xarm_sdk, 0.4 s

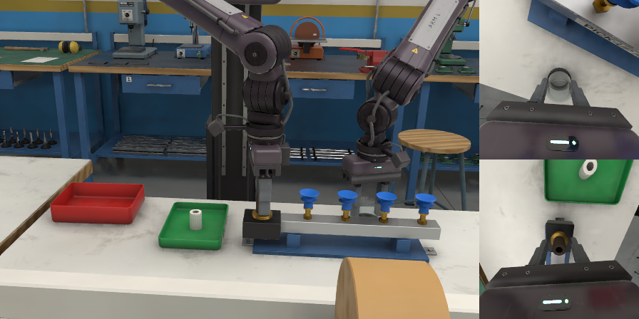R 439 94 88, 0 0 -100, -99 -13 0, 46. L 324 312 26, -1 0 -100, 32 -95 0, 44. Base. Camera 1301 107 475, -94 -6 -33, -7 100 1
right.set_servo_cartesian([439.2, 94.5, 88.4, -179.9, 0.0, -82.3])
right.set_gripper_position(352)
left.set_servo_cartesian([324.1, 311.8, 26.4, 179.9, 0.4, 18.7])
left.set_gripper_position(341)
base.move(0.0, 0.0, 0.0)

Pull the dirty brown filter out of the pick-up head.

right.set_servo_cartesian([439.2, 94.3, 88.3, -179.9, 0.0, -82.3])
right.set_gripper_position(119)
left.set_servo_cartesian([324.4, 311.5, 26.5, 179.9, 0.2, 18.7])
left.set_gripper_position(516)
base.move(0.0, 0.1, 0.0)
